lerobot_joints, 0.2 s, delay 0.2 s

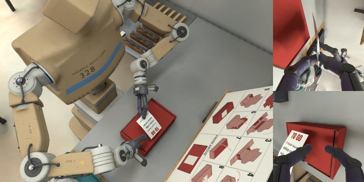R joints 82 36 -78 90 -66 12 -123, 449 -120 140, 5 59 -81, -3 -81 -59, 25, tips 0 -21 146, 0 21 146. L joints 67 29 -107 130 24 -56 -103, 383 -27 179, 64 -68 -36, 47 -2 88, 0, tips 0 6 145, 0 -5 145. Torso joints 475. Base. Camera 584 -316 1070, -30 37 -88, 78 63 -1
{"right_j1.pos": 82.3, "right_j2.pos": 36.3, "right_j3.pos": -77.8, "right_j4.pos": 89.9, "right_j5.pos": -65.6, "right_j6.pos": 11.5, "right_j7.pos": -122.7, "right_grip.pos": 20, "right_thumb_x.pos": 0.0, "right_thumb_y.pos": -21.2, "right_thumb_z.pos": 145.8, "right_index_x.pos": 0.0, "right_index_y.pos": 20.8, "right_index_z.pos": 146.3, "left_j1.pos": 67.0, "left_j2.pos": 28.5, "left_j3.pos": -107.2, "left_j4.pos": 129.8, "left_j5.pos": 24.1, "left_j6.pos": -56.5, "left_j7.pos": -103.5, "left_grip.pos": 0, "left_thumb_x.pos": 0.0, "left_thumb_y.pos": 5.6, "left_thumb_z.pos": 144.7, "left_index_x.pos": 0.0, "left_index_y.pos": -4.9, "left_index_z.pos": 145.1, "t1.pos": 474.7, "forward.pos": 0.0, "left.pos": 0.0, "turn_left.pos": 0.0}

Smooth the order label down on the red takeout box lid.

{"right_j1.pos": 82.2, "right_j2.pos": 35.0, "right_j3.pos": -77.9, "right_j4.pos": 89.7, "right_j5.pos": -65.4, "right_j6.pos": 10.8, "right_j7.pos": -121.9, "right_grip.pos": 20, "right_thumb_x.pos": 0.0, "right_thumb_y.pos": -21.1, "right_thumb_z.pos": 145.4, "right_index_x.pos": 0.0, "right_index_y.pos": 20.6, "right_index_z.pos": 146.1, "left_j1.pos": 62.1, "left_j2.pos": 28.3, "left_j3.pos": -108.9, "left_j4.pos": 125.5, "left_j5.pos": 27.2, "left_j6.pos": -52.0, "left_j7.pos": -106.1, "left_grip.pos": 0, "left_thumb_x.pos": 0.0, "left_thumb_y.pos": -15.3, "left_thumb_z.pos": 131.9, "left_index_x.pos": 0.0, "left_index_y.pos": 26.7, "left_index_z.pos": 123.0, "t1.pos": 474.7, "forward.pos": 0.0, "left.pos": 0.0, "turn_left.pos": 0.0}
